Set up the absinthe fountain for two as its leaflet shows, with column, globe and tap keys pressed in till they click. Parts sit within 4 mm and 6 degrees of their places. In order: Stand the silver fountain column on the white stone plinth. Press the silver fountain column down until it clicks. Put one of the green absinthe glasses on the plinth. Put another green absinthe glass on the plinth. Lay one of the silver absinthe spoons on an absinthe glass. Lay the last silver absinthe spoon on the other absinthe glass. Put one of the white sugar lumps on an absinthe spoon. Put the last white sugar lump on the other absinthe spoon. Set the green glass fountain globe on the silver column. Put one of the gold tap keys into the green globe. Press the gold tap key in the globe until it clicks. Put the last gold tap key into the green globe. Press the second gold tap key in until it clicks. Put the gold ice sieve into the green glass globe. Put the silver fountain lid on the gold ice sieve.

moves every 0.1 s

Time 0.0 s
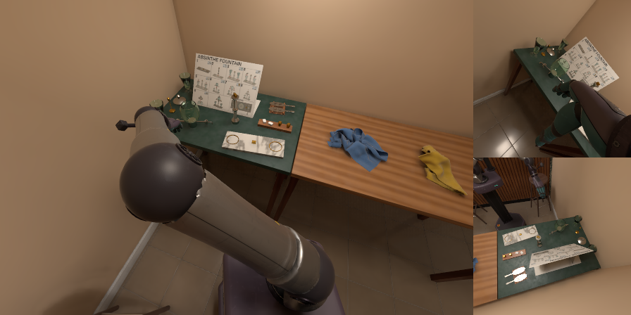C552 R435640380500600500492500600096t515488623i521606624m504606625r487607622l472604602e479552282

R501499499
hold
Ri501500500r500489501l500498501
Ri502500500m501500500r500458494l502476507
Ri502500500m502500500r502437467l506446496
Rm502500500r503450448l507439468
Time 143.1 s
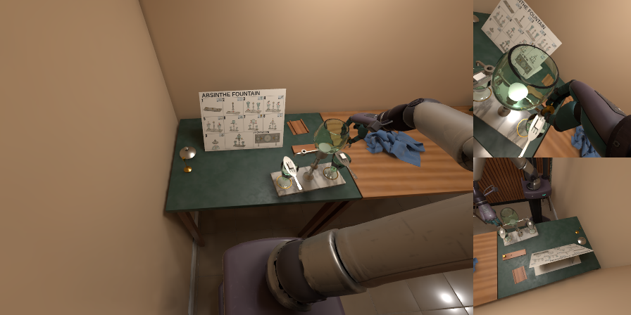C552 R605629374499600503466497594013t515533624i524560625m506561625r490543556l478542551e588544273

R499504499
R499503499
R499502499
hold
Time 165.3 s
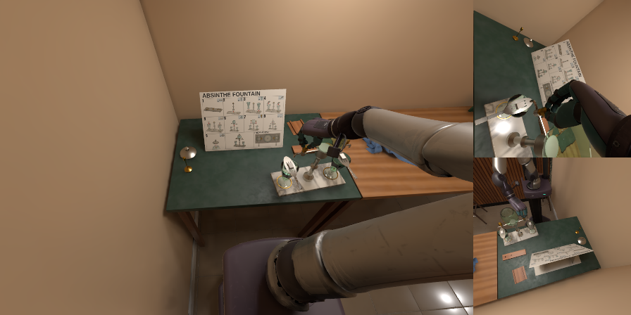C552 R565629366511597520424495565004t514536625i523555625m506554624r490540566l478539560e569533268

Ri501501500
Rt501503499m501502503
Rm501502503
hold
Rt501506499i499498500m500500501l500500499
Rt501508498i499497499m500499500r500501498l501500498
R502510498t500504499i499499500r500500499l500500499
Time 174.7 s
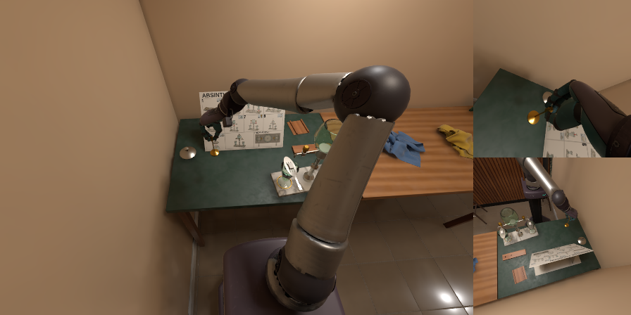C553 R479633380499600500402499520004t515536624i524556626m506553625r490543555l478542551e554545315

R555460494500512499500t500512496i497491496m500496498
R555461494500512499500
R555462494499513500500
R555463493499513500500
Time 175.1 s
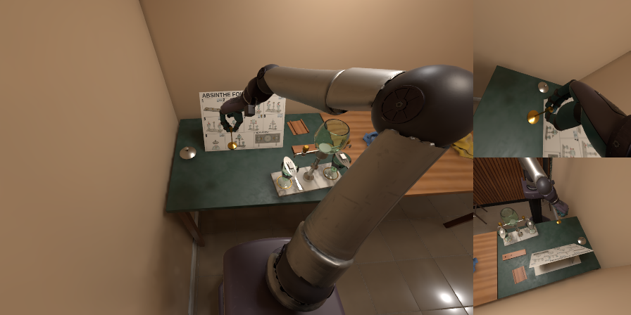C553 R499620378499600500406499535004t515536624i523557625m506553625r490543555l478542551e558536298

R556462494499513500500
R556462493500512500500
R556463494500513500500
R556464494500513499500
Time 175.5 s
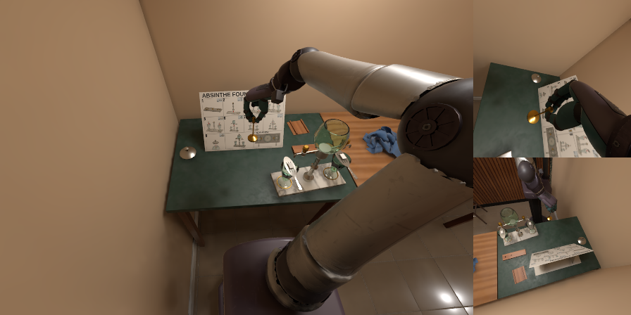C552 R516608377499600501412499548004t515536624i523557625m506553625r490543555l478542551e555531283

R556464494499513499500
R557464493499512500500
R558465493499512500500
R558465493500513500500
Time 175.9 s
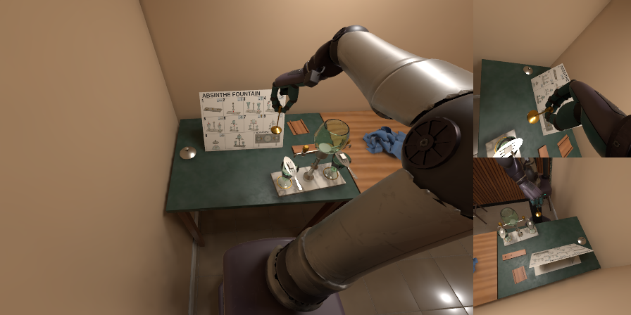C552 R539594375499600500422499562004t515536624i523557625m506553625r490543555l478542551e550529274

R558466493500513499500
R559468493500513500500
R559470493500512500500
R560472493500512500500
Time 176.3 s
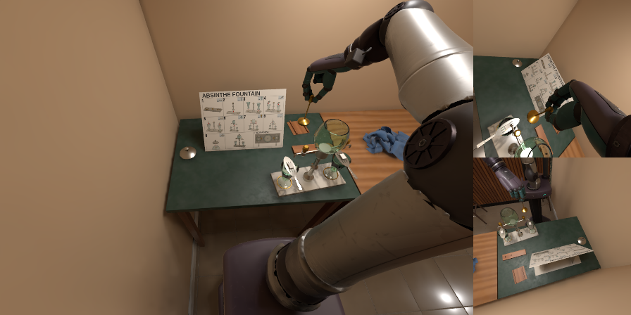C552 R560582373499600501433499574004t515536624i523557625m506553625r490543555l478542551e549528272

R559476493499511500500
R558482494499509500500t499512496
R553496494500507500500
R546510495500505499500
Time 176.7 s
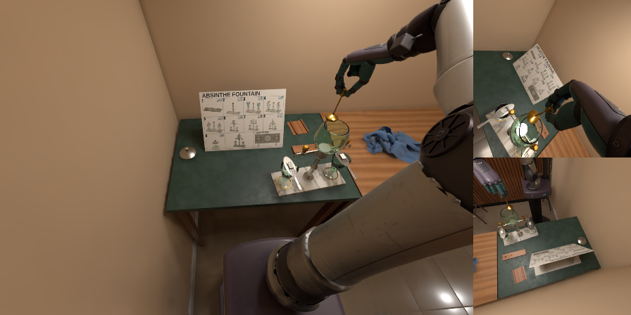C552 R577577371499600500441499580004t514536624i523556625m506553625r490543555l478542551e555530274

R530527496e516504501
R515538498
R504544498
R500545498
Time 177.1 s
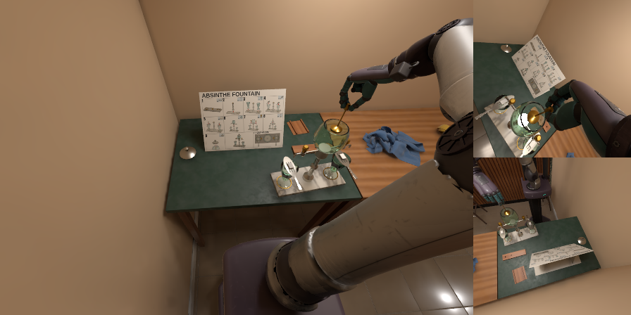C552 R585591370500600500443500582004t514536624i523556625m506553625r490543555l478542551e559531274

R499542499
R499539499
R500532499
R500525498
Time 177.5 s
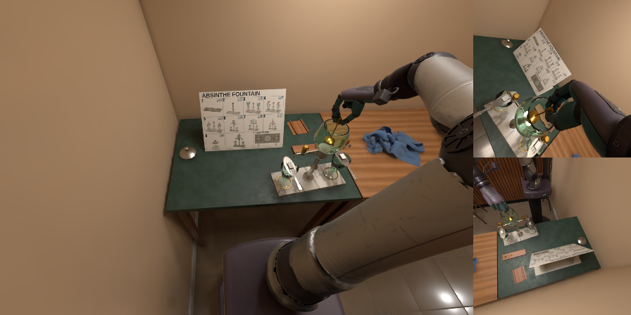C552 R585605370500600500442500582004t514536624i523556625m506553625r490543555l478542551e562532275

R500517498
R499510499
R499505499
hold
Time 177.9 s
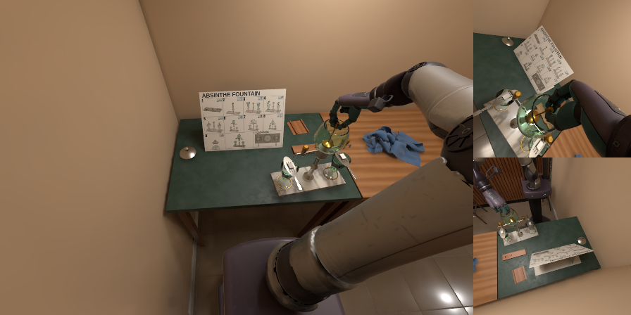C552 R585609370500600500442500582004t514536624i523556625m506553625r490543555l478542551e563532276

R500500499
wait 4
R499499499
R498499499
hold
hold
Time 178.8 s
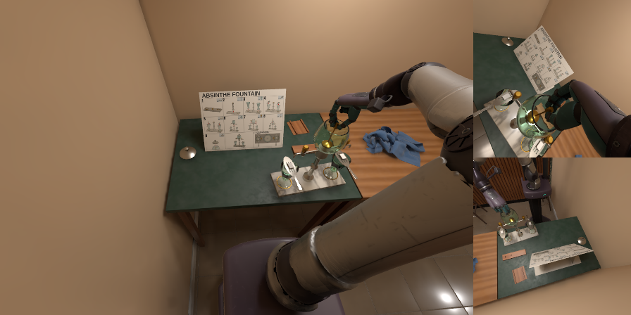C552 R585609370500600500443500582004t514536624i523556625m506553625r490543555l478542551e563532276

hold
hold
R501502497502500501500
R501504496503500502500
R501507496503500502500
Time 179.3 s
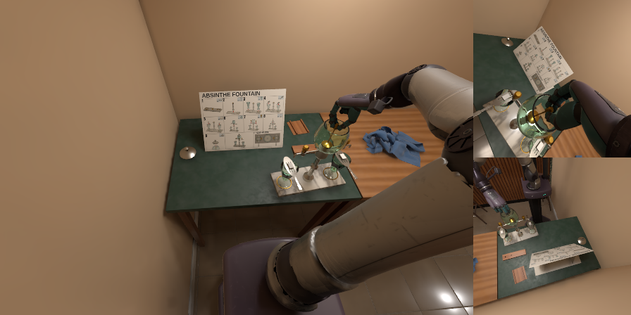C552 R585609370499600502443498582004t514536624i523556625m506553625r490543555l478542551e563532275

R500508497502500501500
R500508498
R500507499
R500505499
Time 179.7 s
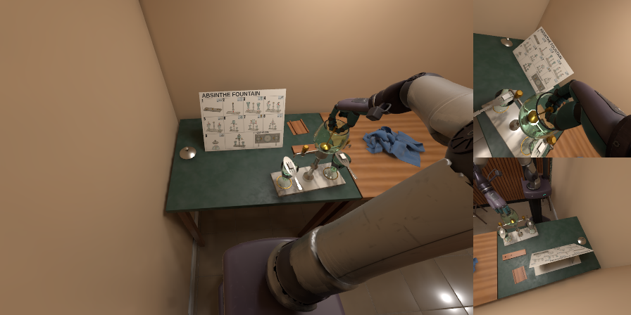C552 R585612369498600504443496582004t514536624i523556625m506553625r490543555l478542551e564532275

R500502499
hold
hold
R500499500t499511496i498490496
R501499501
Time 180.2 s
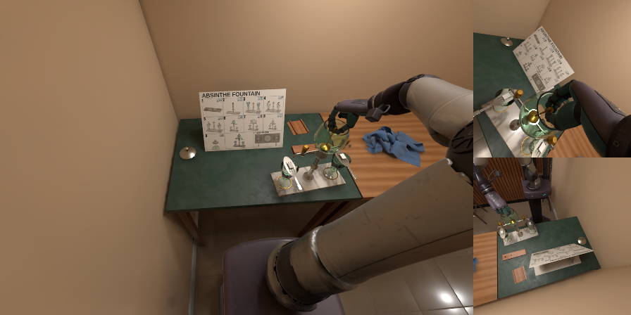C552 R585613369498600504443496582004t514536624i523556625m506553625r490543555l478542551e564532275

hold
hold
hold
hold
Rt500506498i499495498m500498499
